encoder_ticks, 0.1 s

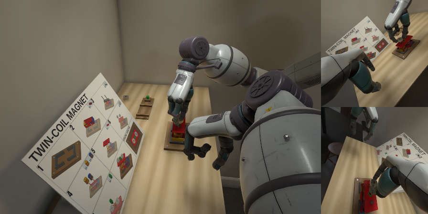R joints 44 34 -22 109 69 -88 -34, 627 -162 115, 0 0 -100, 32 95 0, 12, tips 21 36 153, 23 81 155, 9 56 79. L joints 81 47 -81 137 35 -87 77, 520 59 153, 1 0 -100, -98 18 0, 29, tips 22 -24 154, 22 -92 155, 9 -54 92. Torso joints 525. Base. Camera 523 478 570, 22 -81 -54, -96 -27 0
2554,2438,1802,3285,2829,1043,1666,12,21,36,153,23,81,155,9,56,79,2974,2586,1121,3610,2447,1059,2922,29,22,-24,154,22,-92,155,9,-54,92,525,0,0,2048

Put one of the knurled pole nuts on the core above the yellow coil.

2553,2437,1801,3283,2827,1045,1664,0,22,44,151,24,72,153,9,55,79,2974,2587,1122,3610,2447,1060,2922,29,22,-24,154,21,-91,155,9,-55,92,525,0,0,2048
